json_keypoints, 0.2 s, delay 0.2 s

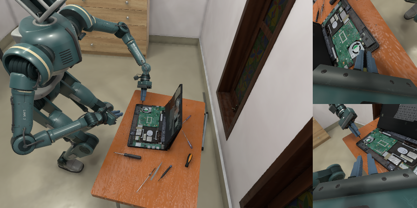R 352 -38 130, 42 77 -47, 88 -48 0, 14. L 436 189 53, 6 -69 -72, -67 51 -54, 9. Base. Camera 685 -828 1069, -11 70 -71, 98 20 5
{"right": {"points": [301.6, -130.9, 186.8, 337.4, -30.0, 130.0, 367.5, -46.6, 129.9]}, "left": {"points": [428.4, 271.8, 139.7, 426.3, 196.4, 45.2, 445.6, 181.8, 60.8]}, "base": [0.0, 0.0, 0.000]}

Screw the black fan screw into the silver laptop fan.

{"right": {"points": [301.5, -130.9, 186.6, 337.3, -30.0, 129.8, 367.4, -46.6, 129.7]}, "left": {"points": [428.6, 272.6, 139.8, 429.4, 194.9, 47.7, 442.8, 184.8, 58.5]}, "base": [-0.1, 0.0, 0.000]}
